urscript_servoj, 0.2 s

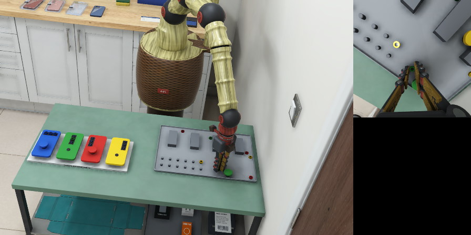R joints -29 48 30 63 0 38 -18, 638 331 23, 0 0 -100, -73 69 0, 15. Torso joints 300. Base. Camera 1852 208 1220, -78 -6 -62, -14 99 9
servoj([-0.4983, 0.8459, 0.5262, 1.0946, -0.0015, 0.6683, -0.3116])
rq_move(226)
set_torso([0.300])
set_base([0.000, 0.000, 0.0000])

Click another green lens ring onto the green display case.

servoj([-0.4953, 0.8099, 0.5245, 1.1162, -0.0018, 0.6841, -0.3145])
rq_move(255)
